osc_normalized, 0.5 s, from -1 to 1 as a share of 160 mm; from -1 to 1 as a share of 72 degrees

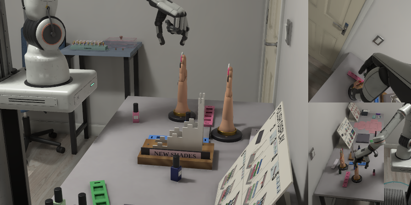R 464 330 287, 0 1 -100, 100 0 0, 38, tips 21 25 177, 22 107 178, 9 62 105, -14 57 94, -30 56 84. Base. Camera 693 -1384 627, -17 93 -33, 98 17 -1

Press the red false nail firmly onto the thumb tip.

done
